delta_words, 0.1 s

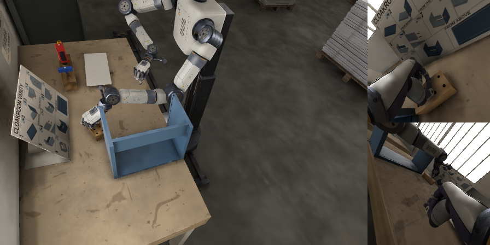R -118 973 1099, -17 88 -43, -34 -47 -82, 0, tips 21 44 80, 17 46 124, 6 44 74, -10 40 66, -22 39 60. L -327 990 735, -7 100 -6, 83 9 55, 0, tips 18 -37 105, 19 -54 108, 7 -44 63, -10 -42 57, -22 -41 51. Base. Camera 1888, 13 76 63, 99 -16 0

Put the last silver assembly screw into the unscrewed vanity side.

R right 0t500500500i499502501m500500501r500500500l500500500 L up 14 tipaway 0t501496498i501505497m500499499r500499499l501501501
